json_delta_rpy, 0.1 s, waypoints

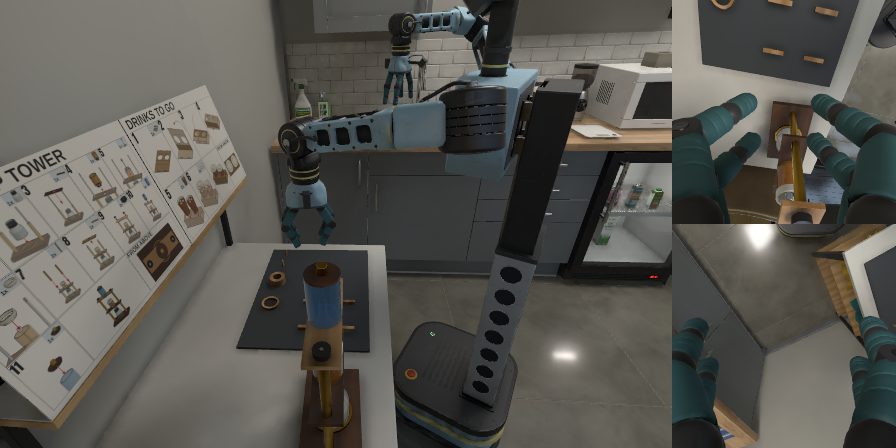R 379 -160 478, 0 0 -100, 0 100 0, 112, tips 19 -66 131, 19 66 131, -19 66 131, -19 -66 131. L 276 514 309, 0 1 -100, -78 -63 0, 40, tips 18 28 131, 19 -28 131, -19 -28 131, -19 28 131. Base. Camera -142 1022 719, 49 -71 -50, -84 -55 -3

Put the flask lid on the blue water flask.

{"right": {"position": {"x": -0.9, "y": 0.0, "z": 0.2}, "rotation": {"roll": 0.1, "pitch": 0.0, "yaw": 0.0}}, "left": {"position": {"x": 37.9, "y": -45.3, "z": -36.8}, "rotation": {"roll": -0.8, "pitch": 0.1, "yaw": 0.1}, "thumb": {"thumb_x": 0.0, "thumb_y": -0.2, "thumb_z": 0.0}, "index": {"index_x": 0.0, "index_y": -0.3, "index_z": 0.0}, "middle": {"middle_x": 0.0, "middle_y": 0.5, "middle_z": 0.4}, "ring": {"ring_x": 0.0, "ring_y": -0.2, "ring_z": 0.1}}, "base": {"forward": 0.0, "left": -0.1, "turn_left": 0.0}}
